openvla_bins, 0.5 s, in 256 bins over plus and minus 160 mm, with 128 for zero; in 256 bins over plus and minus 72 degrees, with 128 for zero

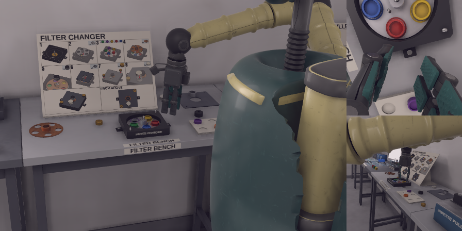R -8 -32 1625, -12 90 43, 24 -39 89, 42. Base. Camera 717, 4 -91 -41

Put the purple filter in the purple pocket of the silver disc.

183 127 140 118 159 118 95 128 128 128
